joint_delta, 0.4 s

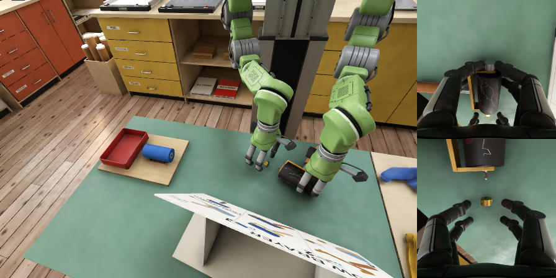R joints -19 -31 78 55 46 -128 95, 432 -80 25, 0 0 -100, 86 -51 0, 54, tips 18 -35 147, 18 35 147, -18 35 147, -18 -35 147. L joints -17 -7 67 41 135 126 -60, 514 69 32, 0 0 -100, 85 -53 0, 15, tips 19 21 145, 18 -9 146, -18 -39 146, -18 35 146. Torso joints 673. Base. Camera 884 -123 603, -65 -20 -73, -21 97 -8

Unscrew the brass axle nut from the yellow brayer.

R519589544366608417550501t500499500i500501500m500499500r500501500 L500504498497500500499485t500477490i499533479m499540487r499463487 B500500500
